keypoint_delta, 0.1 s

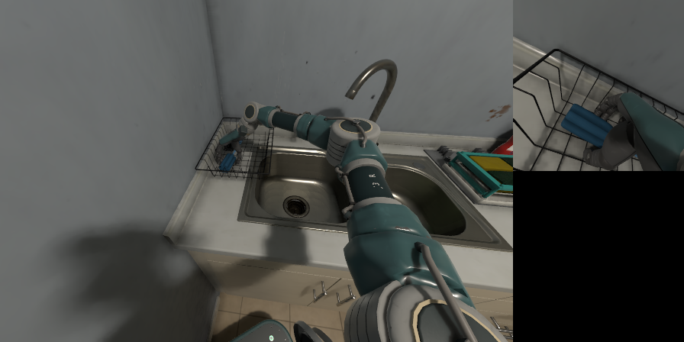R -111 461 541, -3 99 -16, -97 1 24, 54, tips 15 12 124, 23 81 125, 6 81 125, -10 41 66, -21 39 59. Base. Head -25 44. Camera 1347, 0 70 72, 100 0 0

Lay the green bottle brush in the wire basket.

R500495500496500500505500498t500500501i500500500m500500500r500500500l501499501 B500500500
